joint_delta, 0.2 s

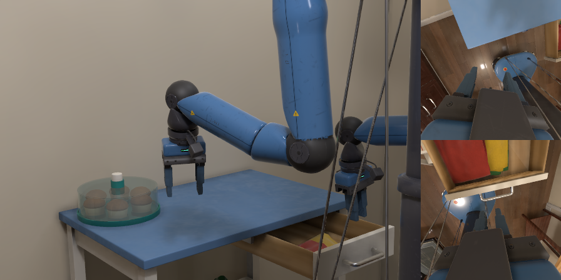R joints -32 -28 114 -7 -90 29, 235 -152 881, 0 -14 -99, 6 -99 14, 22. L joints 21 -13 125 8 -105 -43, 362 290 1000, 15 -8 -99, -42 -91 1, 60. Torso joints 836. Base. Camera -826 1012 1401, 81 -55 -20, -56 -83 -3

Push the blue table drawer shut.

R499499500500500501500 L500499501500500500500
